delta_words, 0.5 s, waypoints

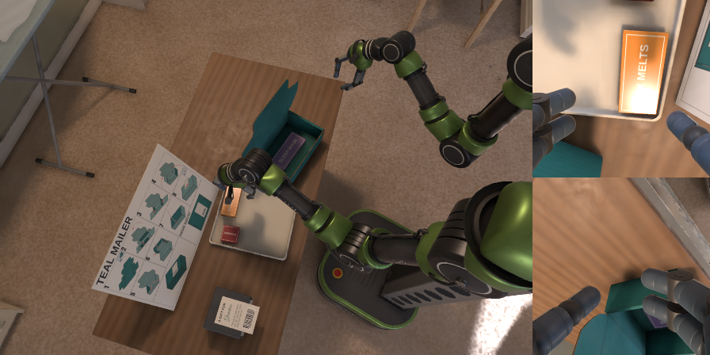R 244 1023 769, -36 93 -9, 58 15 -80, 31, tips 0 -25 145, 12 24 147, -12 24 146. L -108 1087 395, 1 100 0, -98 1 22, 71, tips 0 45 145, 12 -43 147, -12 -43 147. Base. Camera 1197, -1 93 37, 100 1 0

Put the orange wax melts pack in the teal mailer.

R right 0t500500500i500500500m500500500 L left 34 up 1 near 5 ccw 2 open 1t500501500i500500500m500500500 B500500500
